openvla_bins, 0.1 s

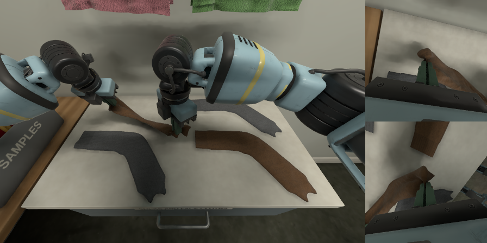R -17 22 415, 0 67 74, 57 61 -55, 3. L -262 -71 511, 1 30 95, 100 2 -2, 3. Base. Head 0 48. Camera 1220, 0 -67 -74

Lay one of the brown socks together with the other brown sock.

138 128 123 128 128 128 0 139 127 124 128 128 128 0 128 128 128 128 128
